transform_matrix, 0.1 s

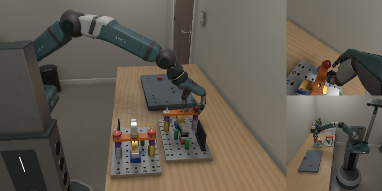R -127 -704 130, 0 0 -100, -28 -96 0, 19, tips 15 23 124, 15 70 125, 7 44 74. Base. Camera -879 -468 596, 88 -4 -46, -6 -100 -2
matrix: 0.961 -0.276 -0.001 -0.127 -0.276 -0.961 -0.003 -0.704 0.000 0.004 -1.000 0.130; gripper: 0.019; thumb: 0.015 0.023 0.124; index: 0.015 0.070 0.125; middle: 0.007 0.044 0.074
base: 0.000 0.000 0.000

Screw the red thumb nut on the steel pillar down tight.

matrix: 0.962 -0.274 0.000 -0.131 -0.274 -0.962 -0.001 -0.729 0.000 0.001 -1.000 0.129; gripper: 0.020; index: 0.015 0.071 0.125; middle: 0.006 0.044 0.074
